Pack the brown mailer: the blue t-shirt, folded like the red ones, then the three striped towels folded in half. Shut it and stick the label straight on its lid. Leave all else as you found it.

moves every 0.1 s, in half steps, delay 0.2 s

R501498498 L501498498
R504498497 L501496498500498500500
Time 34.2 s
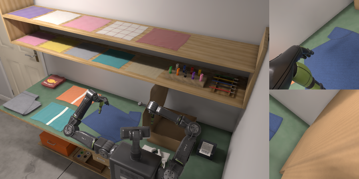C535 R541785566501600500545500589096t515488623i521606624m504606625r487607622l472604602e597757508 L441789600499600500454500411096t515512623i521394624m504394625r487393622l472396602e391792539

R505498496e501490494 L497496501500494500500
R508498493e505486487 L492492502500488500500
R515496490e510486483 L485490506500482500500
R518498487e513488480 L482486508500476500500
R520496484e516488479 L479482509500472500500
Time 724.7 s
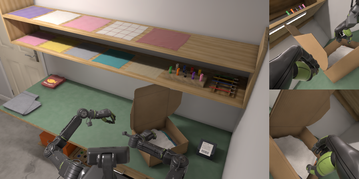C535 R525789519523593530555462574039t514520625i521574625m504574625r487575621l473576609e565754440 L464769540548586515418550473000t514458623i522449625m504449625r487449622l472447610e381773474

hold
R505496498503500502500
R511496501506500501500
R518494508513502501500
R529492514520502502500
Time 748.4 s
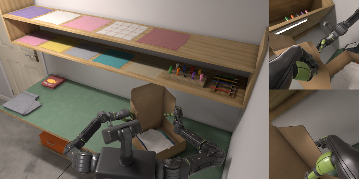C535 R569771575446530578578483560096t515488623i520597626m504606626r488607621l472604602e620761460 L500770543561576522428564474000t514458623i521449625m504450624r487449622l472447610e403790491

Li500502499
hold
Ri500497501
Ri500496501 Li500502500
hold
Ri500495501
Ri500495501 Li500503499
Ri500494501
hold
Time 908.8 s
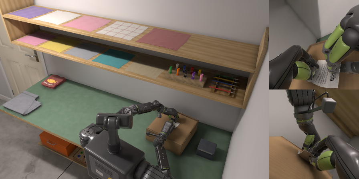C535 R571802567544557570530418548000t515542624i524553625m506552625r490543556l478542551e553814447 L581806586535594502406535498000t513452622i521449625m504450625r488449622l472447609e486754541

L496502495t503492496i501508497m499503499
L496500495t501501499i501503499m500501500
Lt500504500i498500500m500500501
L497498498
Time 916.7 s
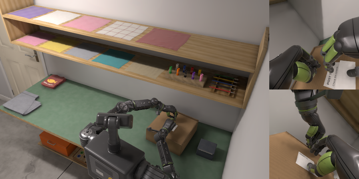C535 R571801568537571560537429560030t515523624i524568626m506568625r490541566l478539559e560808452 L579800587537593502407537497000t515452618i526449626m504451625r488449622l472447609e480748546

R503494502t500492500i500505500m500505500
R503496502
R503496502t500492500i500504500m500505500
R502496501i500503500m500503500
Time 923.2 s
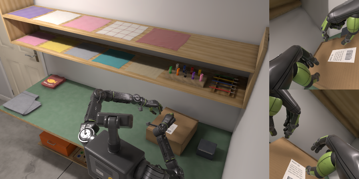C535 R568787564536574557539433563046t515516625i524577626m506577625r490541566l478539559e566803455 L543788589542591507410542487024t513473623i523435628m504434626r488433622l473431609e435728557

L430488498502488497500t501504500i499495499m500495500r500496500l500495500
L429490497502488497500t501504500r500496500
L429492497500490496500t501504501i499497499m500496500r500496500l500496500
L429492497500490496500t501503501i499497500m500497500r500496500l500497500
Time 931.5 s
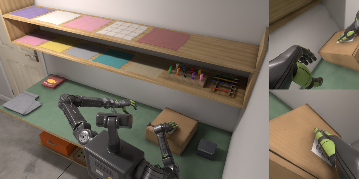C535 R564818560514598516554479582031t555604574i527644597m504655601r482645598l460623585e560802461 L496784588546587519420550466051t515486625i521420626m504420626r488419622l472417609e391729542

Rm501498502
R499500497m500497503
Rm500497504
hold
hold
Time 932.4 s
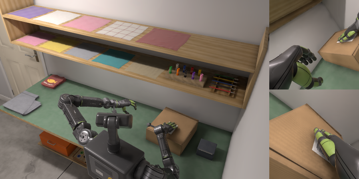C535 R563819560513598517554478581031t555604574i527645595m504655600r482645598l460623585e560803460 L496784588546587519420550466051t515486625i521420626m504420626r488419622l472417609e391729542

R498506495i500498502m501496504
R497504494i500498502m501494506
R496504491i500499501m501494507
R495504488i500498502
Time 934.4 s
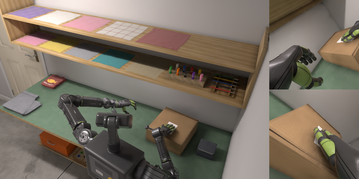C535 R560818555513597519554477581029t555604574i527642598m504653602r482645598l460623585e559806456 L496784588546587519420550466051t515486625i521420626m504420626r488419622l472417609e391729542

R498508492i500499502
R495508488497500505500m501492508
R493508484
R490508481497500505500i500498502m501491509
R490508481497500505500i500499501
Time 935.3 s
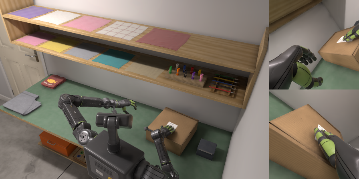C535 R557819551511597520554477581030t555604574i527644597m505654601r482645598l460623585e559809452 L496784588546587519420550466051t515486625i521420626m504420626r488419622l472417609e391729542

R488506480
R488506480
R488506480m500491509
R488506480
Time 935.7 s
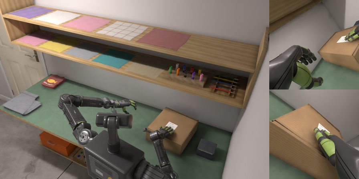C535 R555819548511597520555477581030t555604574i527643597m504654601r482645598l460623585e558810450 L496784588546587519420550466051t515486625i521420626m504420626r488419622l472417609e391729542

R490506481
R490506481m500490510e503502495
R488508480
R488506480i500499500
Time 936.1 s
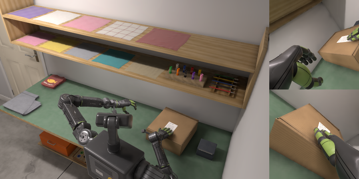C535 R552819545511597520554477581030t555604574i527643597m504654601r482645598l460623585e558811449 L496784588546587519420550466051t515486625i521420626m504420626r488419622l472417609e391729542

R488506480
R490506481
R489506483i500499501m500490510
R491506483
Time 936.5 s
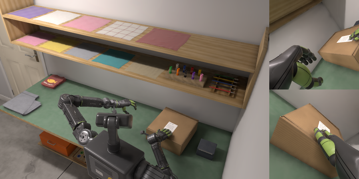C535 R550819542511597520555477581030t555604574i527643597m504654601r482645598l460623585e558812447 L496784588546587519420550466051t515486625i521420626m504420626r488419622l472417609e391729542

R493506487i500500501m500489511
R497506489
Ri500499501
hold
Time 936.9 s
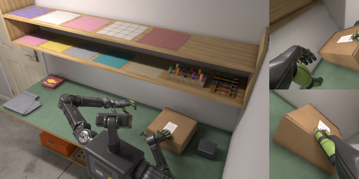C535 R549819539511597520554477581030t555604574i527643597m504654601r482645598l460623585e558813446 L496784588546587519420550466051t515486625i521420626m504420626r488419622l472417609e391729542

hold
R497500494i500499502
R496490491i500499501
R494476490497500501500i500500501
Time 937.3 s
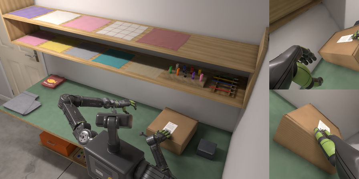C535 R549818539511597520554477581029t555604574i527643597m504653602r482645598l460623585e558813446 L496784588546587519420550466051t515486625i521420626m504420626r488419622l472417609e391729542

R495462488500500500500i500501499
R499456490503500499500m501493506
R503458490505500496500m500506495
R514462487506498494500m500509492
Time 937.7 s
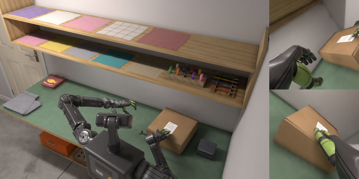C535 R548812537512597520554476581024t555604574i527643598m504643612r482645598l460623585e558812448 L496784588546587519420550466051t515486625i521420626m504420626r488419622l472417609e391729542

R523462483507498495500m500508492
R532464479506498497500m500504495e531490485
R540468474507498495500m500503497
R549470470507498495500
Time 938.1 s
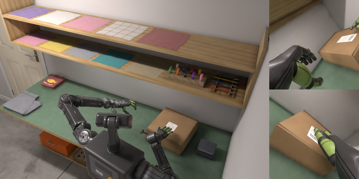C535 R552804534515596525552471580028t555604574i527643597m505651605r482645598l460623585e562810446 L496784588546587519420550466051t515486625i521420626m504420626r488419622l472417609e391729542

R555474467506496494500m500501499
R564478463506496494500m500500499
R569484458507498495500m500501499
R568488460506498497500m500500499
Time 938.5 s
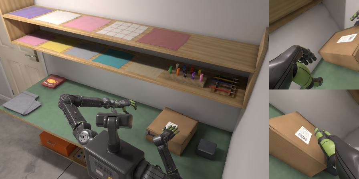C535 R565799528519593530549464580029t555604574i527643597m505653602r482645598l460623585e570808437 L496784588546587519420550466051t515486625i521420626m504420626r488419622l472417609e391729542

R562492463505498496500
R547494473m500499501
R528496483503500499500
R514498492
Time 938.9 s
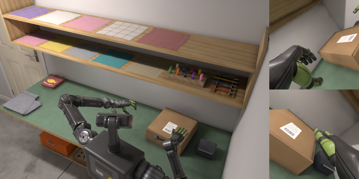C535 R578797521521592534547460579029t555604574i527643597m505653602r482645598l460623585e577807425 L496784588546587519420550466051t515486625i521420626m504420626r488419622l472417609e391729542

hold
hold
hold
hold
Lt500502500i500498500m500499500r500499500l500499500
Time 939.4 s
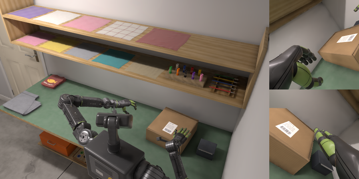C535 R580797520521591535547460578029t555604574i527643597m505653602r482645598l460623585e577806423 L496784588546587519420550466053t515487625i521419626m504419626r487419622l472417609e391729542

hold
Lt500505500i500495500m500496500r500496500l501497500
L497498496r500496500
L496498495t500505500i500495500m500494500r500494500l500495500
L495498493t500505500i500495500m500494500r500494500l500494499
L495498493t500506500i499494500m500493500r500493500l500494498
Lt500507500i499493500m500493500r500493500l500494498
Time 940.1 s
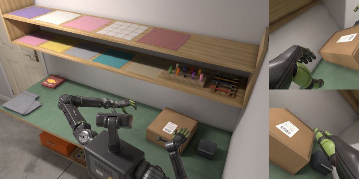C535 R579797520521591535547460578029t555604574i527643597m505653602r482645598l460623585e577806423 L495785588546587519420550467064t515493625i522413626m504413626r487413622l472411609e390730542

L496498495t500507500i500493500m500493500r500494500l500494498
L497498494t500507499i500493499m500493499r500494500l500495498
L495498493t500507499i500493499m500493499r500493500l500495498
L495498493t500507500i500493500m500493500r500493500l500495497
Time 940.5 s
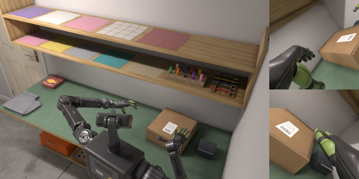C535 R579797520521591535547460578029t555604574i527643597m505653602r482645598l460623585e577806423 L494785587546587519420550466081t515501625i521405626m504405626r487405622l473404606e388731541

L496498495i500496500r500495500
L496498495t500506499i500495499m500494500r500494500l499495497
Lt500505499i500496499m500495500r500495500l499496498
L498496495
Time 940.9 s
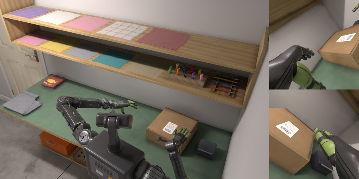C535 R579797520521591535547460578029t555604574i527643597m505653602r482645598l460623585e577806423 L493785587546587519420550466096t515508624i521398625m504397625r487397622l472399603e387732540

hold
hold
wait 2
B496500500
B484500500
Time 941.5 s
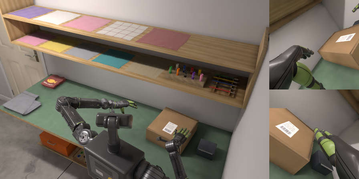C535 R579797520521591535547460578029t555604574i527643597m505653602r482645598l460623585e577806423 L493785586546587519420550466096t515513623i521394624m504394625r487393622l472396602e387732540

B469500500
B455500500
L493490484 B448500499
B447500499
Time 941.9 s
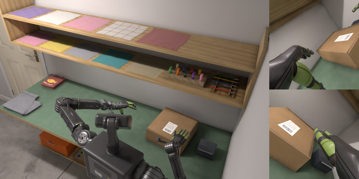C535 R575797514521592534547460579029t555604574i527643597m505653602r482645598l460623585e571806413 L488786580546587518420550466096t515512623i521394624m504394625r487393622l472396602e379733529

B454500500
B466500500
B482500500
hold
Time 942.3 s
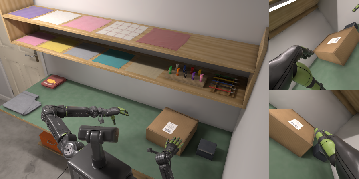C535 R561796494521591535547459578029t555604574i527643597m505653602r482645598l460623585e559806397 L474784560547586519420551467096t515512623i521394624m504394625r487393622l472396602e369732514

hold
hold
hold
hold
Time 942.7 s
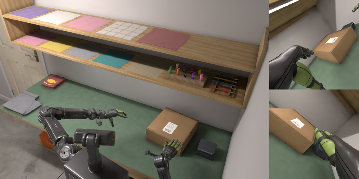C535 R561797494521592534547460578029t555604574i527643597m505653602r482645598l460623585e558806396 L474785560546587519420550466096t515512623i521394624m504394625r487393622l472396602e368732513

hold
hold
R503500499
hold
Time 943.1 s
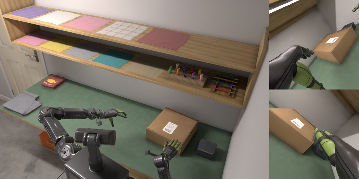C535 R560797493521591535547459578029t555604574i527643597m505653602r482645598l460623585e558806396 L474785559546586519420550467096t515512623i521394624m504394625r487393622l472396602e368732513

hold
hold
hold
hold
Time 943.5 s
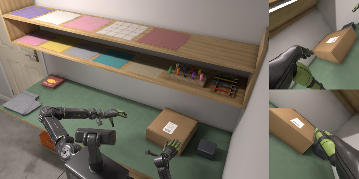C535 R561797493521591535547460578029t555604574i527643597m505653602r482645598l460623585e558806396 L474785560546587519420550467096t515512623i521394624m504394625r487393622l472396602e368732513

hold
hold
hold
hold
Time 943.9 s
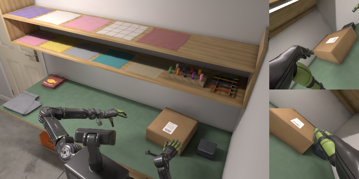C535 R561797493521591535547460578029t555604574i527643597m505653602r482645598l460623585e558806396 L474785559546587519420550467096t515512623i521394624m504394625r487393622l472396602e368732513

hold
hold
hold
hold
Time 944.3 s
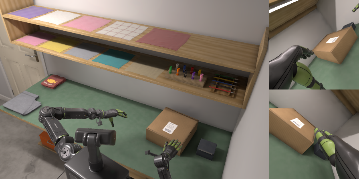C535 R561797493521591535547460578029t555604574i527643597m505653602r482645598l460623585e558806396 L474785559546587519420550467096t515512623i521394624m504394625r487393622l472396602e368732513

hold
hold
hold
hold
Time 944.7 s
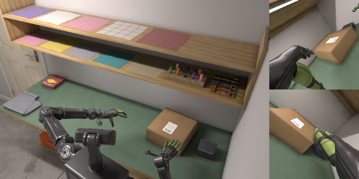C535 R561797493521591535547460578029t555604574i527643597m505653602r482645598l460623585e558806396 L474785559546587519420550467096t515512623i521394624m504394625r487393622l472396602e368732513

done
